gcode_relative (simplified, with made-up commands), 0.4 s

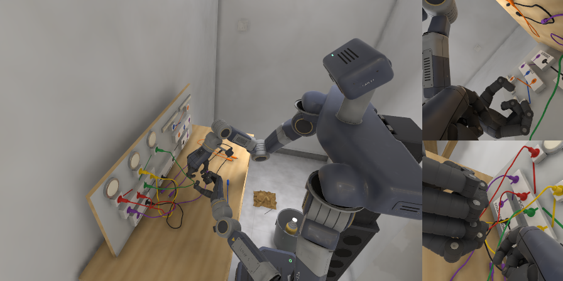R 495 -61 159, 6 -6 -100, 70 72 0, 13, tips 17 27 107, 18 67 108, 7 43 74, -10 40 65, -22 39 59. L 474 3 216, 92 -35 19, 35 93 0, 11, tips 18 -28 107, 17 -65 108, 6 -43 74, -10 -40 66, -21 -39 59. Base. Camera 302 626 878, 16 -79 -59, -98 -21 2

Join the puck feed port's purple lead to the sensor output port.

T1 G91 G1 X-8.2 Y-59.7 Z-35.4 A-1.2 B-1.4 C-24.4 S12.3
T1 M100 (thumb) 0.1 1.2 -0.8
T1 M100 (index) -0.5 -1.0 -0.1
T2 G91 G1 X0.0 Y0.0 Z0.0 A0.0 B0.0 C0.0 S11.4
